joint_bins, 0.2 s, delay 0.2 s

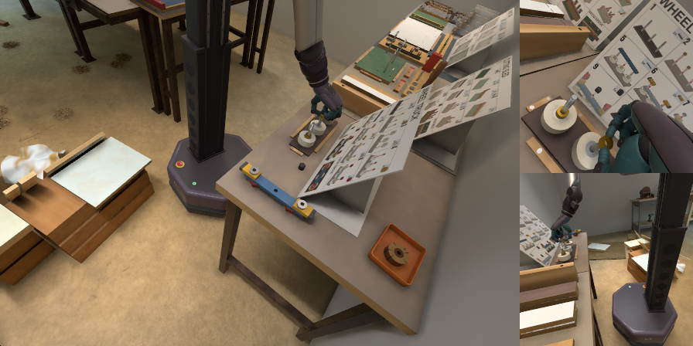R joints 23 80 27 111 -5 -34 -49, 462 101 894, 0 0 -100, 87 50 0, 6, tips 18 32 106, 18 61 108, 6 44 64, -10 42 58, -22 41 52. Torso joints 932. Base. Camera 790 -553 1412, -39 49 -78, 62 77 17

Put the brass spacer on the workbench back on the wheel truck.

128 130 127 127 126 127 128 0 128 128 128 128 128 128 128 128 128 128 128 128 128 128 128 128 128 128 128
